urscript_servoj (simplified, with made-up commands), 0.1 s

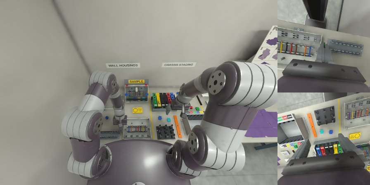R joints 11 3 18 128 0 31 -10, 321 -238 255, 0 0 -100, 0 100 0, 94. L joints -11 30 41 103 9 30 4, 263 130 84, -42 0 -91, -2 100 1, 4. Torso joints 796. Base. Head 0 52. Camera 17 -1 846, 62 0 -78, 0 -100 0
right: servoj([0.1852, 0.0468, 0.3203, 2.2387, -0.0039, 0.5364, -0.1817])
right: rq_move(0)
left: servoj([-0.1993, 0.5304, 0.7210, 1.7967, 0.1590, 0.5220, 0.0644])
left: rq_move(246)
set_torso([0.796])
set_base([0.000, 0.000, 0.0000])
set_head([-0.0015, 0.8993])

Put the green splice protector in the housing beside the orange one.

right: servoj([0.1859, 0.0470, 0.3203, 2.2385, -0.0023, 0.5364, -0.1839])
left: servoj([-0.3209, 0.5755, 0.6780, 1.7214, 0.2541, 0.5944, 0.1032])
left: rq_move(255)
set_base([0.000, 0.000, 0.0006])
